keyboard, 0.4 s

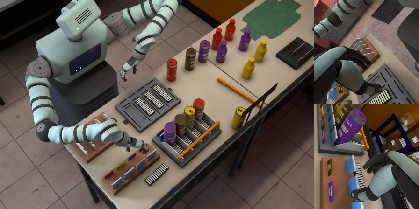R -88 1365 700, -1 100 1, 100 1 -8, 50, tips 13 8 104, 20 70 106, 6 71 105. L -130 1327 1079, 0 100 0, 73 0 69, 46, tips 13 -10 105, 20 -69 105, 6 -69 105. Base. Camera 1511, 0 82 57, 100 0 0

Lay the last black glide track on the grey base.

R> d47 f22 s27 e16
